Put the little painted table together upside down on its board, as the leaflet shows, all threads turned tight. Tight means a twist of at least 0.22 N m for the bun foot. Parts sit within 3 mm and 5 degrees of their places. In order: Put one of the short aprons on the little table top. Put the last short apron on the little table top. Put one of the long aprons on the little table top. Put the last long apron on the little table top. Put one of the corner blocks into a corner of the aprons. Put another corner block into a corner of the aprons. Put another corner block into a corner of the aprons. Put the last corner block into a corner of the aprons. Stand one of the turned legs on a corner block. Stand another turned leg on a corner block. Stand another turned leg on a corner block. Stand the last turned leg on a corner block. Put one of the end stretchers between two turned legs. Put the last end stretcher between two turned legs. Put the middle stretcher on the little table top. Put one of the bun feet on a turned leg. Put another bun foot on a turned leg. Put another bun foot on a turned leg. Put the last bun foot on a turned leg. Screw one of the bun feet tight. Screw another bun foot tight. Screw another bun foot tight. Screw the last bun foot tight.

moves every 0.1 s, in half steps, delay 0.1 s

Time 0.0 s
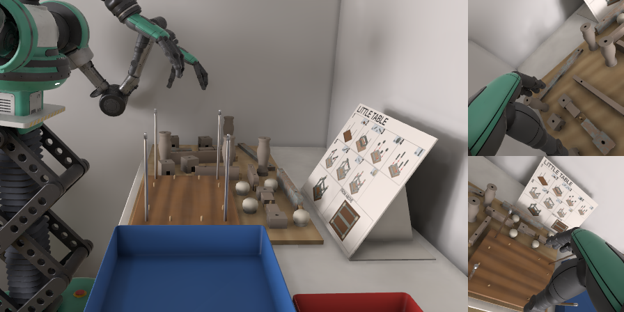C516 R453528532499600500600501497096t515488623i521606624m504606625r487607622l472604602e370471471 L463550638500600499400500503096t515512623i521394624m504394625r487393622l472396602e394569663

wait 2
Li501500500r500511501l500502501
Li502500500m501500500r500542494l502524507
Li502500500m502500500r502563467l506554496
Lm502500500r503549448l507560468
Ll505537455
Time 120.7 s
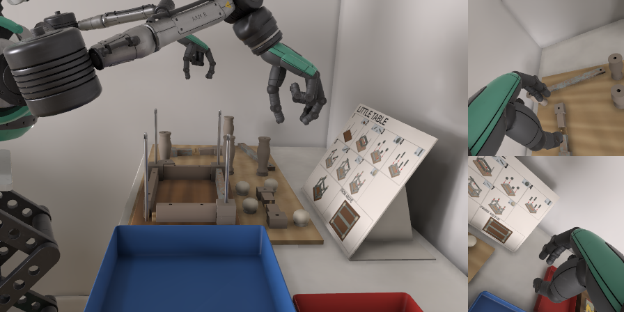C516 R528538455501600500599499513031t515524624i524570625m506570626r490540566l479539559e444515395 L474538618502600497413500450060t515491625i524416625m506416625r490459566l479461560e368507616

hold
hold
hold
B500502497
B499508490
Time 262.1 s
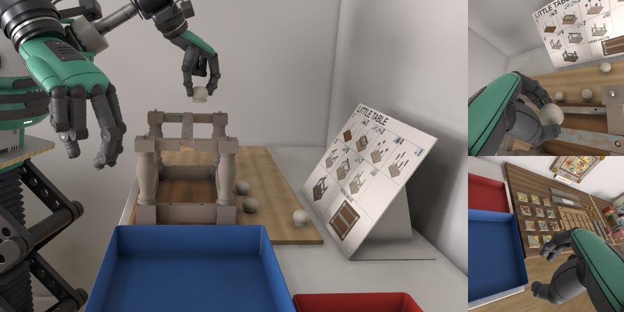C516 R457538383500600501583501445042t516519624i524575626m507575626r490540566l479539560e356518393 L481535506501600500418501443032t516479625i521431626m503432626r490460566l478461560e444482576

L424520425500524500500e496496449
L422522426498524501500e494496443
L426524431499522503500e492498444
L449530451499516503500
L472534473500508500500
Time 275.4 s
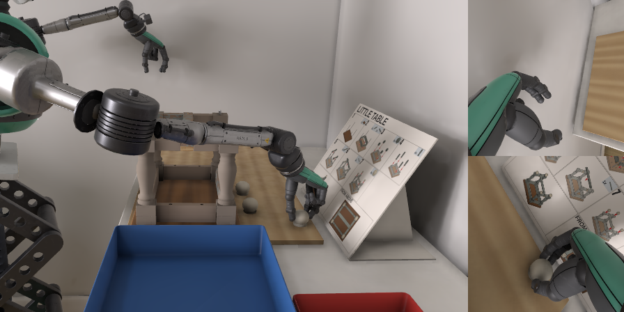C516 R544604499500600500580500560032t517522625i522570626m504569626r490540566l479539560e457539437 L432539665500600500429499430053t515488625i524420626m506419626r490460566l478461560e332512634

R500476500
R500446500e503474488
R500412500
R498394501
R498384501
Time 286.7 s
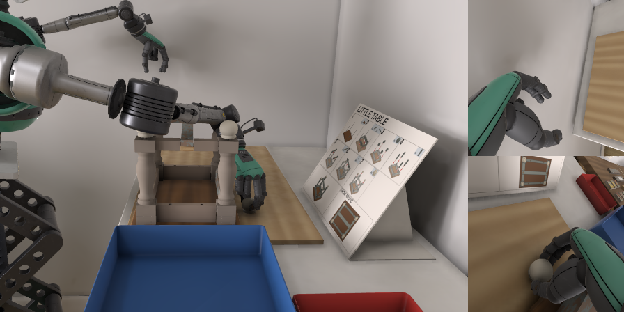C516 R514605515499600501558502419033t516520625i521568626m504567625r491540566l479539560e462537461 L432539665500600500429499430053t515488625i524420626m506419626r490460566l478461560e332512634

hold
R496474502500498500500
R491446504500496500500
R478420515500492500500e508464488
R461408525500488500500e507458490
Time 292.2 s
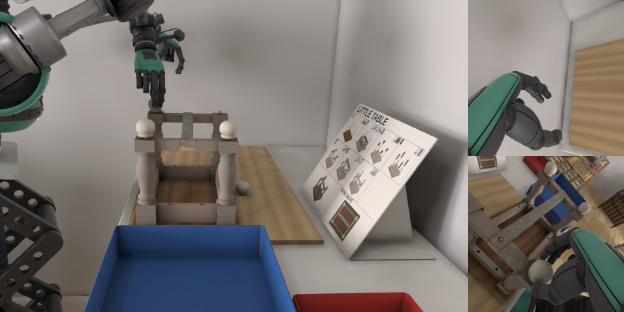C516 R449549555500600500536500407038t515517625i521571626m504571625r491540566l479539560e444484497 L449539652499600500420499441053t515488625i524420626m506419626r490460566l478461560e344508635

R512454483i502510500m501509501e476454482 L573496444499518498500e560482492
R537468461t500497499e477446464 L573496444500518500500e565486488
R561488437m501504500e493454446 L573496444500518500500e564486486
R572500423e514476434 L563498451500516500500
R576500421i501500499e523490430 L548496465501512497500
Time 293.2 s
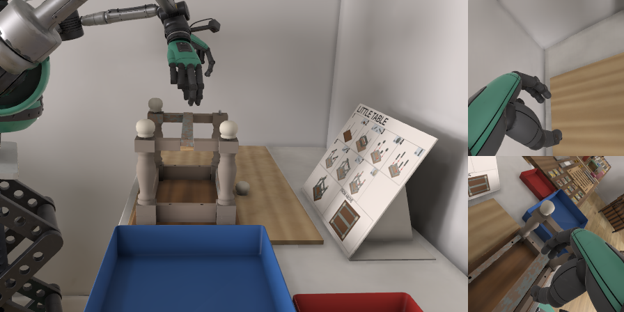C516 R476542526499600501535501406053t514513624i524581625m506581625r491540566l479539560e446473472 L473538634500600500409500458053t515488625i524420626m506419626r490460566l478461560e366503630

hold
L498500501
hold
hold
hold
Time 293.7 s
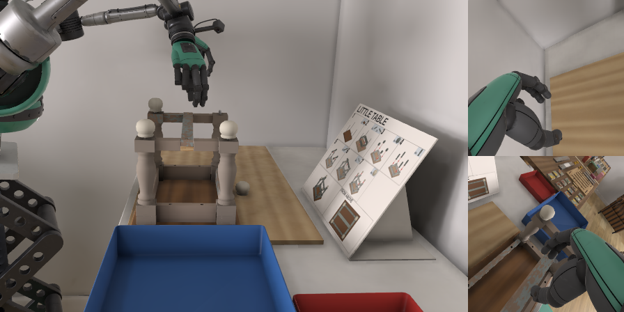C516 R478542524500600500535500406053t514512624i524581625m506581625r491540566l479539560e446473469 L473538634500600500409500458053t515488625i524420626m506419626r490460566l478461560e366503630

R499494498e507504497 L499494498
R499480498e520510486 L497478499e503514503
R499462498e526510484 L497460499e507518501
R499450498e524508485 L496450502e512510497
R499450498e519504489 L498448501502500499500e512500492
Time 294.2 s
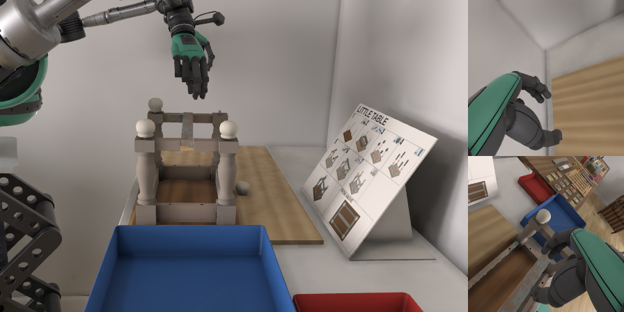C516 R478536524500600500535500406053t514512624i524581625m506581625r491540566l479539560e449474467 L473532634500600500409500458053t515488625i524420626m506419626r490460566l478461560e367505630

R499458498e511492495 L500456500e509492491
R500462500e502476499 L501462502e508486490
R501462502e496466502 L501462502e510484489
R501458502e493460503 L500460500e512486488
R500464500e495462503 L500466500e514494487
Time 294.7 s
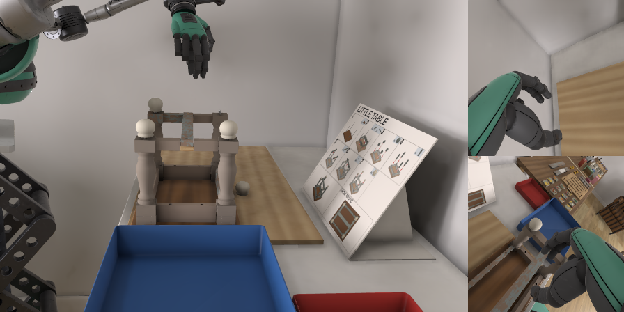C516 R478524524500600500535500406053t514512624i524581625m506581625r491540566l479539560e451471466 L473520634500600501409501458053t515488625i524420626m506419626r490460566l478461560e370502628

R500478500e497468503 L501480502e511500486
R503494501 L503494501498500501500e510510489
Le508512494
L500506500
hold
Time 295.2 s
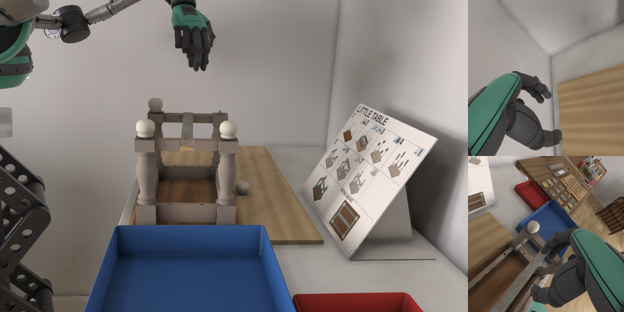C516 R478521524499600500536500407053t514512624i524581625m506581625r491540566l479539560e450465466 L473517634500600500409500458053t515488625i524420626m506419626r490460566l478461560e372503625

hold
B501502500
B504511501
B510525501
B515539502
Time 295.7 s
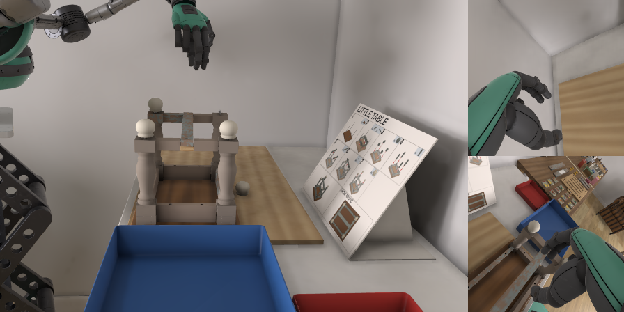C516 R478521526500600501536501407053t514512624i524581625m506581625r491540566l479539560e450465468 L472516635500600501409500458053t515488625i524420626m506419626r490460566l478461560e372503627

B518548503
B519550503
B517544502
B512532501
B506515501
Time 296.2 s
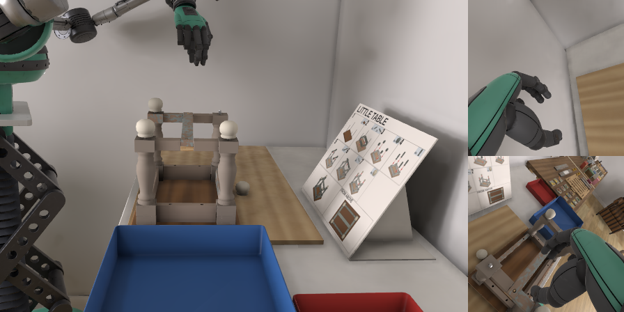C516 R476521556500600499537499407053t514512624i524581625m506581625r491540566l479539560e449465494 L469518666500600499409500457053t515488625i524420626m506419626r490460566l478461560e369503652

hold
R501498482
hold
hold
hold
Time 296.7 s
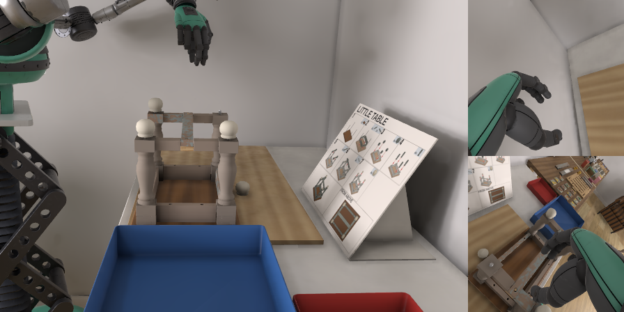C516 R476521555500600501536501407053t514512624i524581625m506581625r491540566l479539560e449465497 L470516664500600500409500458053t515488625i524420626m506419626r490460566l478461560e369503655

hold
hold
hold
hold
hold
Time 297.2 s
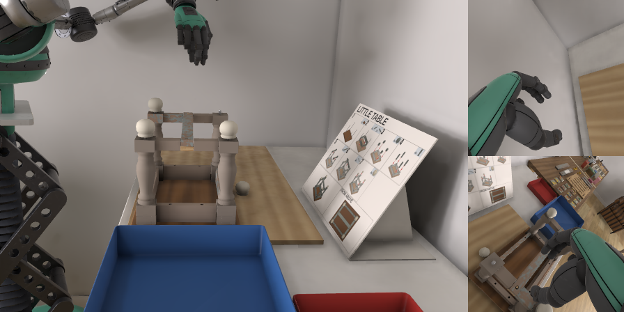C516 R476521556500600500537500407053t514512624i524581625m506581625r491540566l479539560e449464498 L469517666500600500410500457053t515488625i524420626m506419626r490460566l478461560e369503656

R505506502500486500500e497492493
R511512499500472500500
R517516494500456500500
R523522492500446500500
R524524491499440498500e501502455
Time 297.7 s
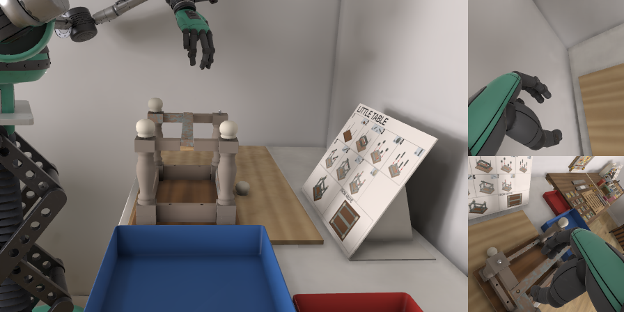C516 R479524556499600500558500418053t514512624i524581625m506581625r491540566l479539560e449464494 L469517666500600500410500457053t515488625i524420626m506419626r490460566l478461560e369503656

R523526494499440498500e501504453
R523524494500440500500e503510448
R523524494500442500500e503514448
R523524494499442498500e501516445
R523526494501440497500e498520444
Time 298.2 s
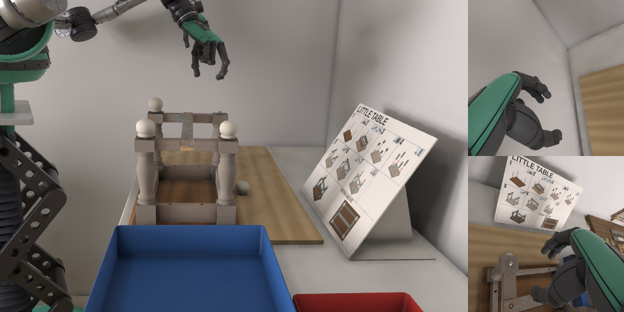C516 R485531554499600499592500460053t514512624i524581625m506581625r491540566l479539560e449466482 L469517666500600500410500457053t515488625i524420626m506419626r490460566l478461560e369503656

R523524492502440499500
R523524492500440500500
R524524491499442498500
R525524493499442498500
R525524493500440500500e492528453
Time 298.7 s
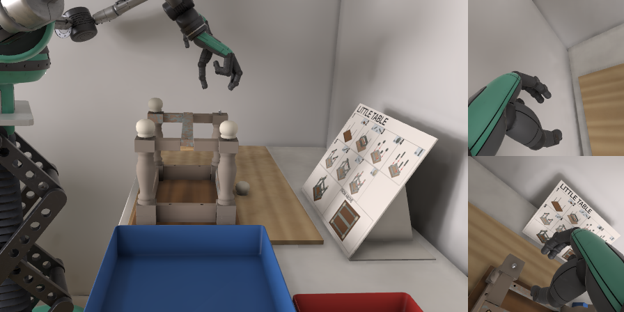C516 R492537552500600498599500514053t515512624i524581625m506581625r491540566l479539560e448473467 L469517666500600500410500457053t515488625i524420626m506419626r490460566l478461560e369503656

R525526493502440499500e491524460
R524524491502442499500
R524526491499442498500
R525524493499442498500
R527524492500442500500
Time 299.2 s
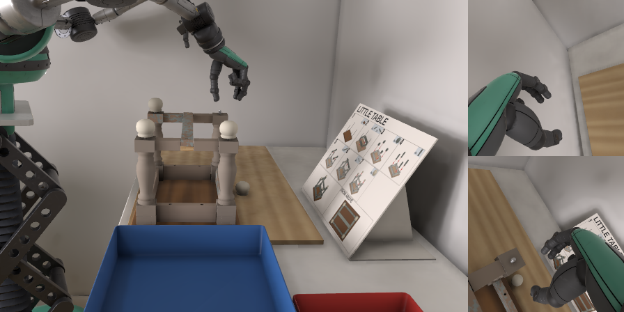C516 R498544550501600498577501564053t515512624i524581625m506581625r491540566l479539560e447480457 L469517666500600500410500457053t515488625i524420626m506419626r490460566l478461560e369503656

R526526490502442499500
R526526490501440497500
R526528490498440496500
R527532492499440498500
R525548493499440498500
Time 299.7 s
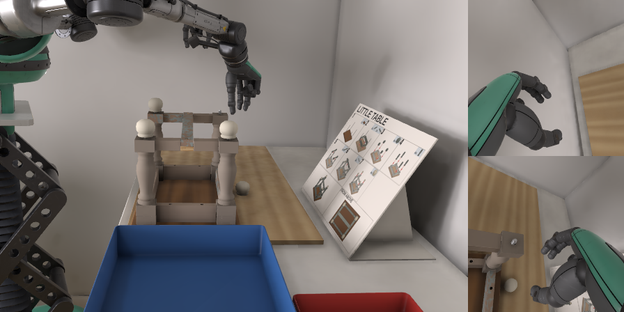C516 R505552548501600499533501595053t515512624i524581625m506581625r491540566l479539560e449488458 L469517666500600500410500457053t515488625i524420626m506419626r490460566l478461560e369503656

R523562492499442498500
R517576494499454498500e518544544
R514586496499468498500e516542543
R507590497499482498500e509542533
R501590497e505542526
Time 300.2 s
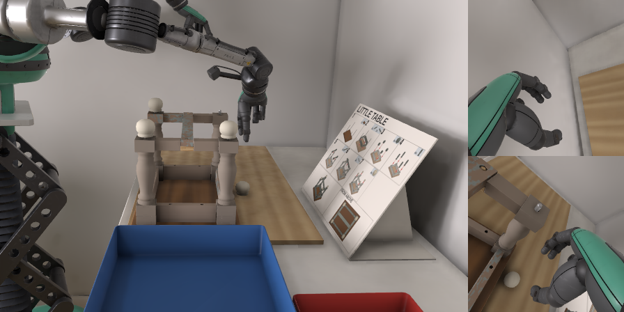C516 R510571547501600500492500600053t515512624i524581625m506581625r491540566l479539560e454500468 L469517666500600500410500457053t515488625i524420626m506419626r490460566l478461560e369503656

R500588500e502540523
R500586500
R499572498
R499552498
R500528500
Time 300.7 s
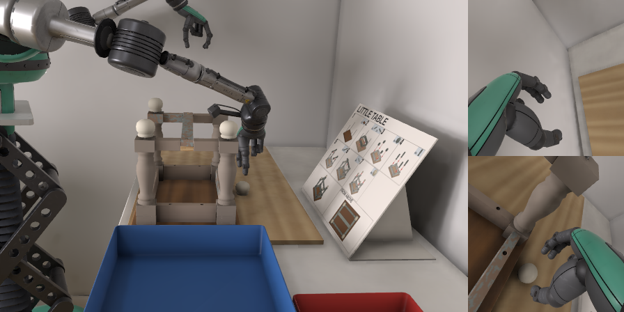C516 R510592546501600500491500600053t515512624i524581625m506581625r491540566l479539560e454511475 L469517666500600500410500457053t515488625i524420626m506419626r490460566l478461560e369503656

hold
hold
hold
hold
R500510500498500501500
R500520500
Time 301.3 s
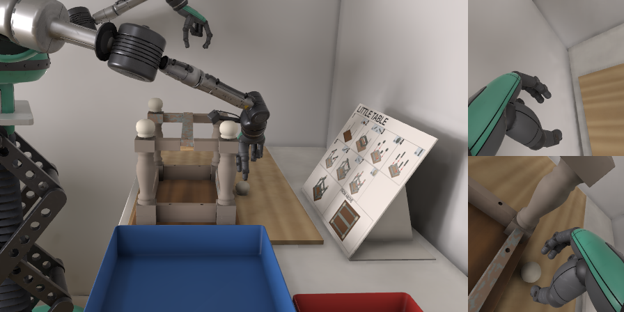C516 R510595547502600500491500600053t515512624i524581625m506581625r491540566l479539560e454514476 L469517666500600500410500457053t515488625i524420626m506419626r490460566l478461560e369503656

R498532501499498503500
R498538501
R498536501501498502500
R498526501501498502500
R500514500
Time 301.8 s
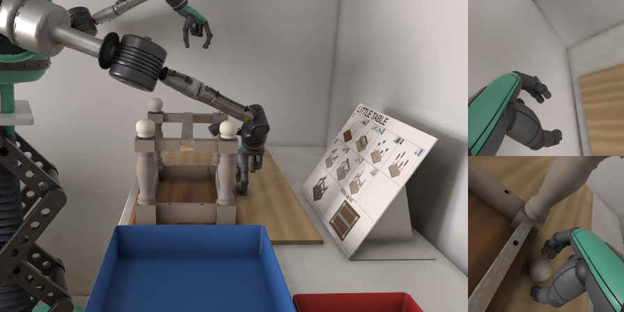C516 R510603547500600500490500599053t515512624i524581625m506581625r491540566l479539560e453519481 L469517666500600500410500457053t515488625i524420626m506419626r490460566l478461560e369503656

hold
hold
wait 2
Rt502508501i497493501m498493500
Rt502512501i498493501m497492501
Ri498492500m498491500
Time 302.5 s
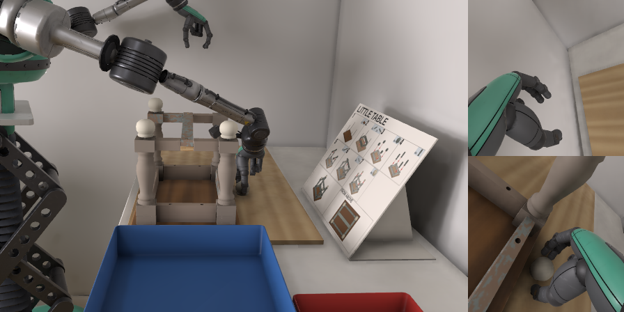C516 R510604547500600500489500599046t515516625i522577626m505577625r491540566l479539560e453520482 L469517666500600500410500457053t515488625i524420626m506419626r490460566l478461560e369503656

Ri499493500m499493500
Rt500503499i500493499m500495499
Rt500506499i500491499m501493499
Rt501509498i500491499m501492498
Rt501512497m501492497
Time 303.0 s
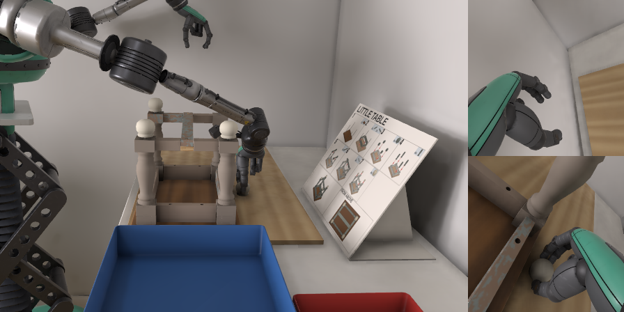C516 R510604547500600500489500599034t516521625i521570626m504569626r491540566l479539560e453520482 L469517666500600500410500457053t515488625i524420626m506419626r490460566l478461560e369503656

Rt501515497m500492497
Rt501518496
Rt501521495m500494497
hold
R500496500
